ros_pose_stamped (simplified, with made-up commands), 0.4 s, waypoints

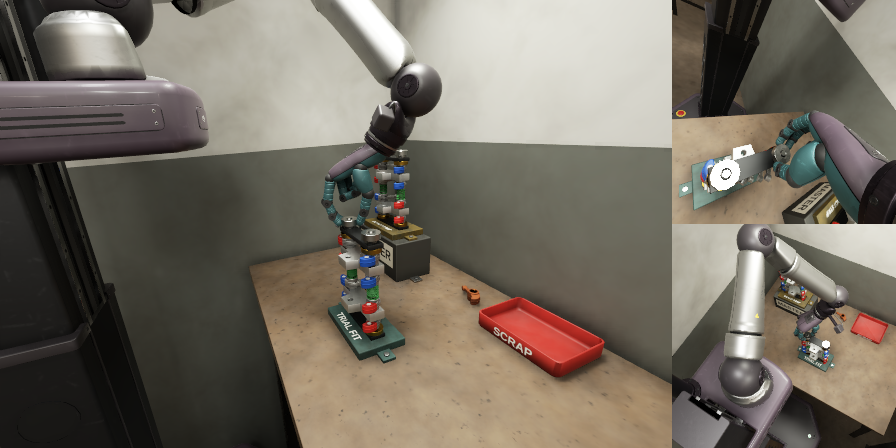R 373 -19 209, 0 -1 -100, -73 68 0, 23, tips 12 28 124, 25 65 124, 6 67 124, -9 40 59, -21 40 54. Base. Camera 165 -512 372, 33 89 -30, 93 -36 -6
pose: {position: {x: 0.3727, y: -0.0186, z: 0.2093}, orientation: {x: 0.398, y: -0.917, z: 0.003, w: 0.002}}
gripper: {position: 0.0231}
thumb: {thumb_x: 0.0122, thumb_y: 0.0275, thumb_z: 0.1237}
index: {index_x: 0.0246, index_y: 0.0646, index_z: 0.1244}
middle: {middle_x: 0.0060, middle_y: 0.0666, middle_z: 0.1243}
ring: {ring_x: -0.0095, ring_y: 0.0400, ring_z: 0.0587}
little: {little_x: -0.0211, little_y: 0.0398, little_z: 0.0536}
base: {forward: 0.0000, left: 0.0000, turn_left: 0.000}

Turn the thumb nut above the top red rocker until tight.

pose: {position: {x: 0.3726, y: -0.0186, z: 0.2098}, orientation: {x: 0.155, y: -0.988, z: 0.001, w: 0.002}}
gripper: {position: 0.0082}
thumb: {thumb_x: 0.0195, thumb_y: 0.0568, thumb_z: 0.1127}
index: {index_x: 0.0222, index_y: 0.0525, index_z: 0.1205}
middle: {middle_x: 0.0053, middle_y: 0.0534, middle_z: 0.1194}
ring: {ring_x: -0.0105, ring_y: 0.0415, ring_z: 0.0567}
little: {little_x: -0.0213, little_y: 0.0414, little_z: 0.0508}
base: {forward: -0.0001, left: 0.0000, turn_left: 0.000}
